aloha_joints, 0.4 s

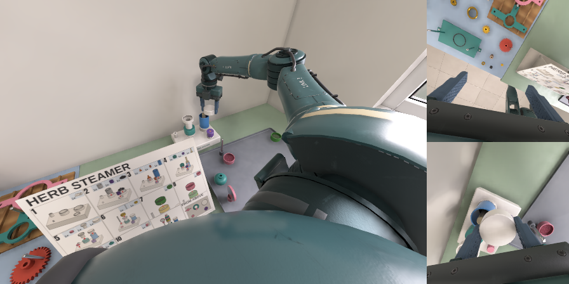R joints 97 53 -110 60 -79 79 -110, 549 -457 181, 1 0 -100, -90 -43 -1, 59. L joints -25 130 36 88 126 -95 21, 438 367 434, 0 0 -100, 0 -100 0, 110. Torso joints 448. Base. Head -43 46. Camera 88 -55 577, 51 -48 -72, -68 -73 0
[-0.441, 2.270, 0.636, 1.538, 2.191, -1.658, 0.368, 1.00, 1.684, 0.923, -1.913, 1.040, -1.378, 1.384, -1.928, 0.54, 0.448, 0.000, 0.000, 0.000, -0.749, 0.798]

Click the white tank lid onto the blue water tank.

[-0.440, 2.270, 0.637, 1.539, 2.191, -1.658, 0.368, 1.00, 1.640, 0.786, -1.888, 0.839, -1.351, 1.396, -1.988, 0.46, 0.448, 0.000, 0.000, 0.000, -0.749, 0.798]
